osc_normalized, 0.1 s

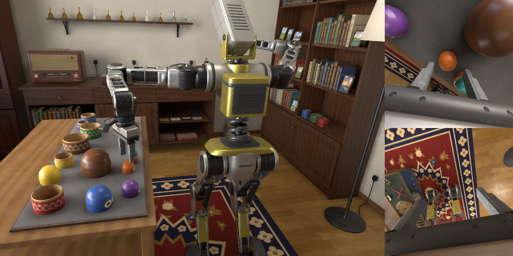R 383 -127 252, 0 0 -100, 0 -100 0, 110. L -185 478 75, 0 -1 -100, 87 49 0, 60. Camera -1054 415 519, 91 -19 -36, -19 -98 3

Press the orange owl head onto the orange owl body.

[0.000, 0.000, 0.000, 0.000, 0.000, 0.000, -1.00, 0.000, 0.000, 0.000, 0.000, 0.000, 0.000, -0.10]
